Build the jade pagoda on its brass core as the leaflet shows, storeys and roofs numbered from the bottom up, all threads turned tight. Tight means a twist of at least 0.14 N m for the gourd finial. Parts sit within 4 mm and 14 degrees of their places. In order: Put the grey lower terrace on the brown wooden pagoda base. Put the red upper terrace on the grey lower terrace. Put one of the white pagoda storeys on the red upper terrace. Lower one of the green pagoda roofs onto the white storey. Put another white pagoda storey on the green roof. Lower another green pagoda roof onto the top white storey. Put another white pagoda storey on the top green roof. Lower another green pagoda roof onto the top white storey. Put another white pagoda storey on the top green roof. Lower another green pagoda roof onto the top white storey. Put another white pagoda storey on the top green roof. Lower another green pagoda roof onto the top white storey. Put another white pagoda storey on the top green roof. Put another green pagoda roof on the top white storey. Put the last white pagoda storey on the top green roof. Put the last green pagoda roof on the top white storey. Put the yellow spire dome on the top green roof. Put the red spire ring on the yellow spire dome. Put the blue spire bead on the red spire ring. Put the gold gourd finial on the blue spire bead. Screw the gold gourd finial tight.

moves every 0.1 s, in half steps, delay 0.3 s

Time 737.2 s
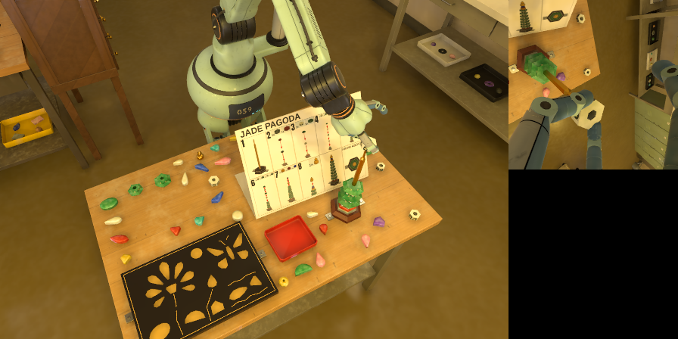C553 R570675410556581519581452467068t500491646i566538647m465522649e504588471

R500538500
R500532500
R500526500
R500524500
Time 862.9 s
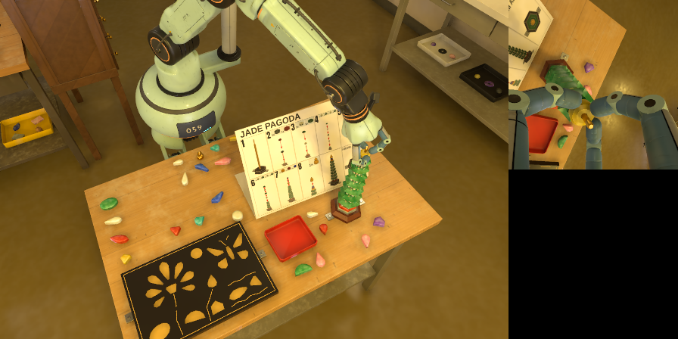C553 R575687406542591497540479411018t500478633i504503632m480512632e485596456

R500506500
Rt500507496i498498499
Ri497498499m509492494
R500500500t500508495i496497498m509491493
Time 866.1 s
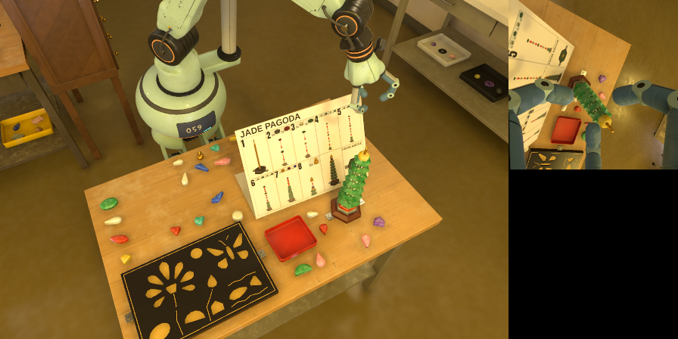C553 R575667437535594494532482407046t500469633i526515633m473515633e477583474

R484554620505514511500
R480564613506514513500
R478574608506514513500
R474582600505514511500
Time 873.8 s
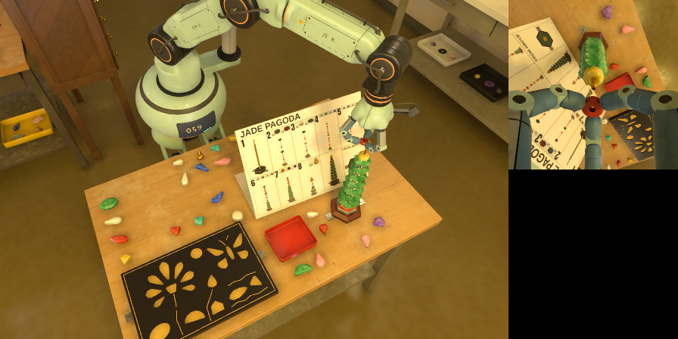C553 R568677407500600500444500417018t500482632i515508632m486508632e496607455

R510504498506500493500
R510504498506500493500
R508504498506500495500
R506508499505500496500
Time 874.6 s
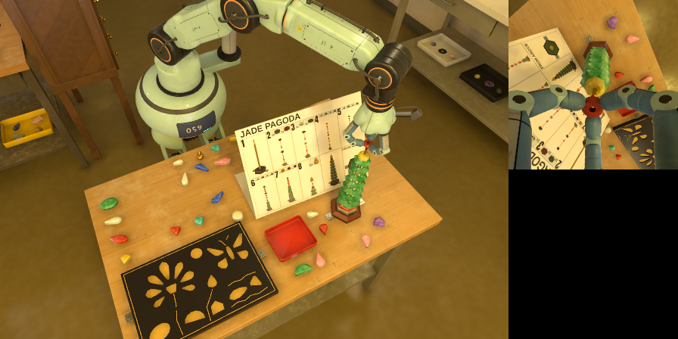C553 R571679406507600506444509417018t500482632i515508632m486508632e496609453

R500510500
R500510500
R500512500
R500512500
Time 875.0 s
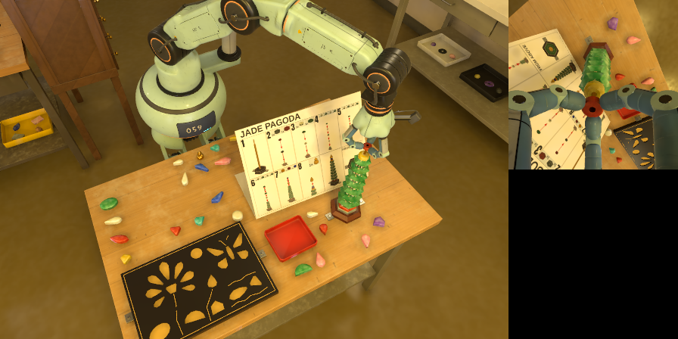C553 R571682406507600506445509417018t500482632i515508632m486508632e496610452

R500512500
R500512500
R500510500i493498496m505495496
R500510500
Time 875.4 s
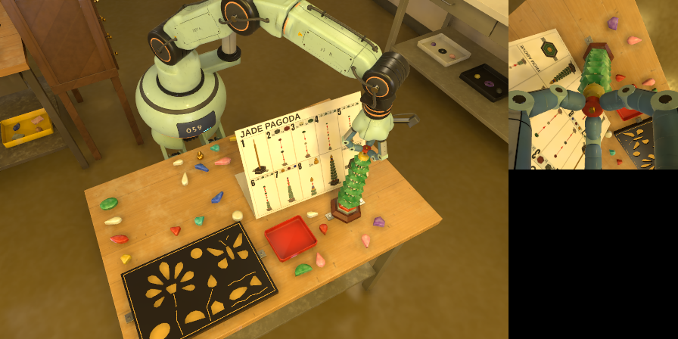C553 R571684406507600506444509417018t500482632i515508632m486508632e496610452

R500512500
R500512500
R500508500
hold
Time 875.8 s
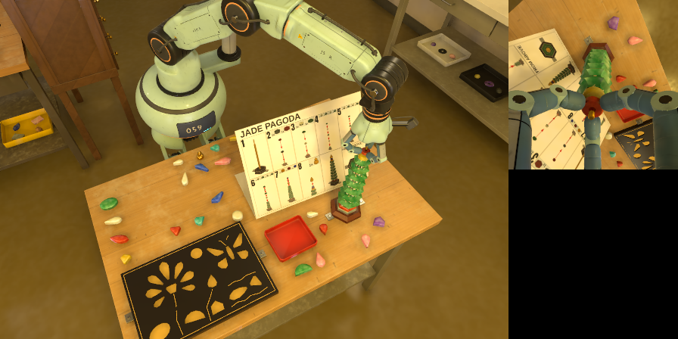C553 R571687406507600506444509417018t500482632i514509632m485508632e497610452

hold
Rt500502499i497498499m503498499
Rt500500501i499500500m501500500
Rt500498500i502501500m498501500
Rt500496500i504502500m496502500
Rt500495500i505503500m495503500
Rt500495500i505503501m495503501
Rt500498500m497503501
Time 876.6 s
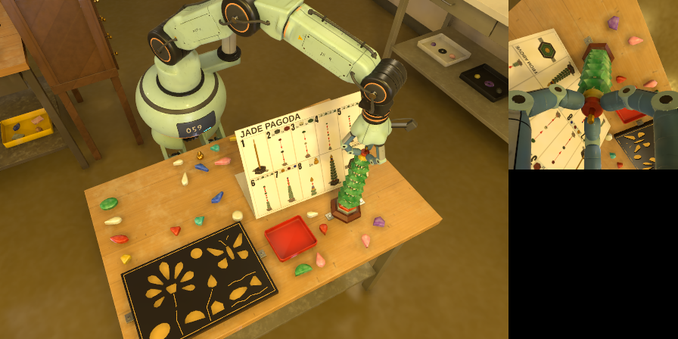C553 R571688406507600506444509417021t500481633i515509632m484508632e497611452

Rm499502501
R500494500
R500482500
R500466500
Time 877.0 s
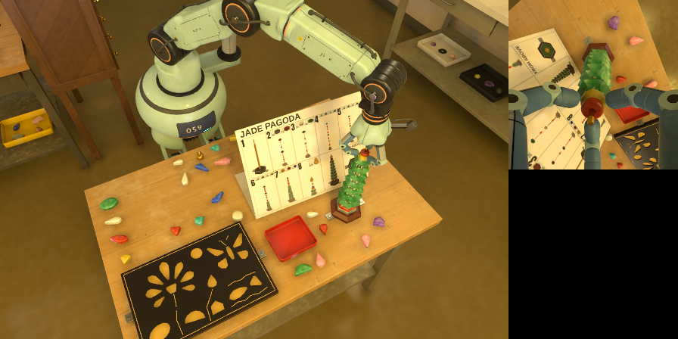C553 R571688406507600506444509417032t500475633i520512633m479511632e497611452

R500450500
R491442504500498500500
R477444508500494500500
R455444517500490500500
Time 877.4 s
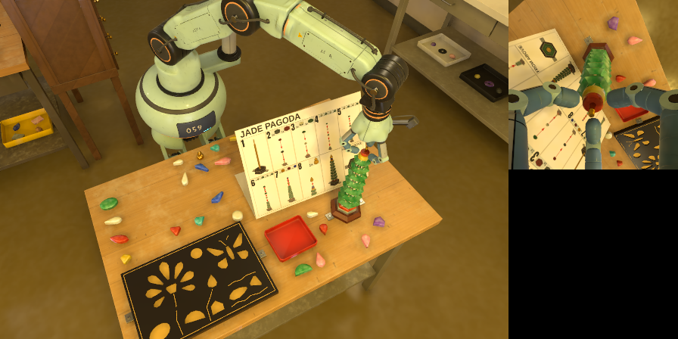C553 R571684406507600506445509417033t500476633i521512633m479512633e496610452

R427446528499488503500
R404448541499484503500
R391454549499482503500
R386464554499480503500
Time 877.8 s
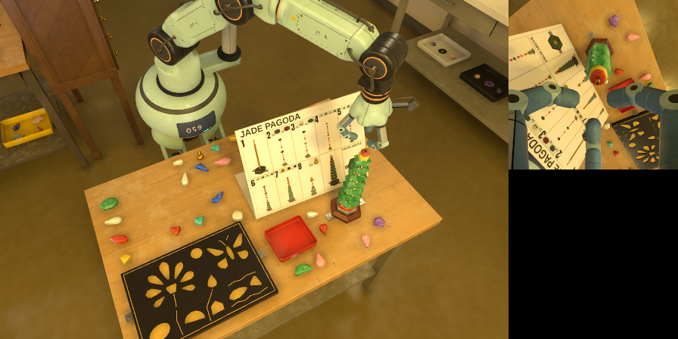C553 R568673407507600506447509416033t500476633i521512633m479512633e491602455

R382472560499480503500
R383482566499478503500
R386492572500478504500
R393506577500476504500
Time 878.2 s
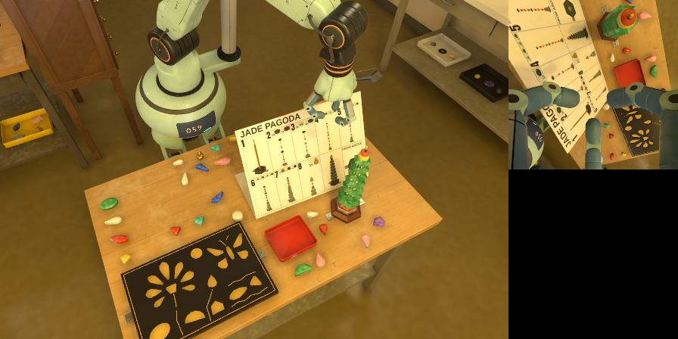C553 R544662418506600505459507409033t500476633i521512633m479512633e472583466

R400520584499476503500
R420538588499476503500
R442554589499478503500
R471570584500478504500
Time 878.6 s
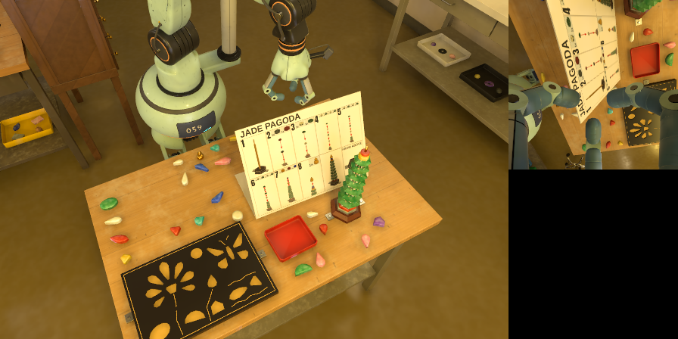C553 R519660433504600505475506403033t500476633i521512633m479512633e451572481

R496586581499478503500
R521598577501476502500
R541600569500476500500
R560604562500476500500
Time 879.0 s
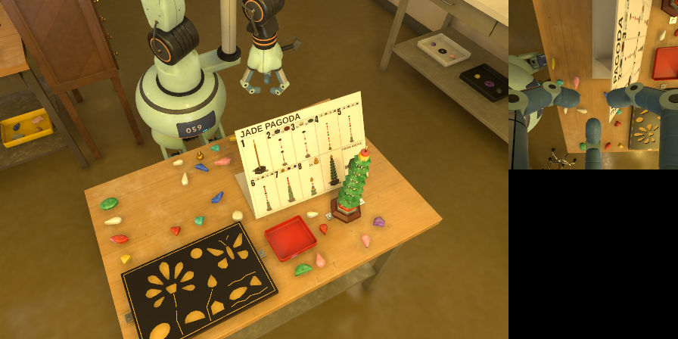C553 R506671452502600504492504400033t500476633i521512633m479512633e439569491

R570602555500478500500
R578600547499478498500
R584600542498478496500
R587598539499478498500
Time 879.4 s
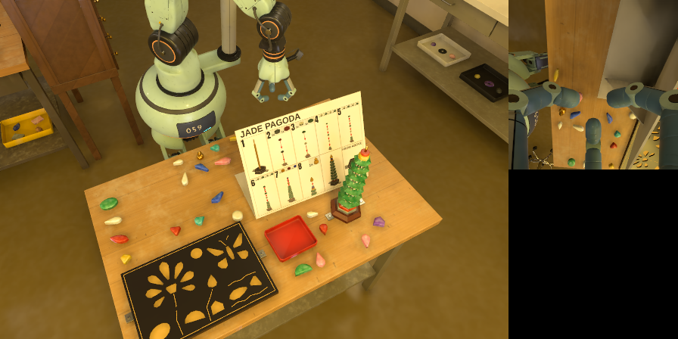C553 R513693467500600503510503401033t500476633i521512633m479512633e452572485

R589596538499478498500
R590594535498480496500
R588592532498482496500
R580584529499484498500
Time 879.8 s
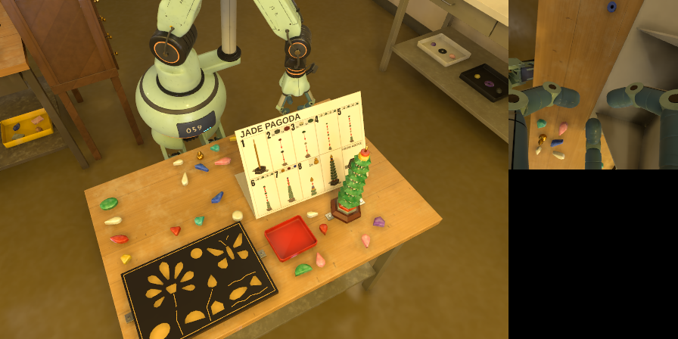C553 R530714477499600502526502404033t500476633i521512633m479512633e479582481

R567572526499488498500
R547556520500492496500
R528542518500494496500
R514524511499496498500
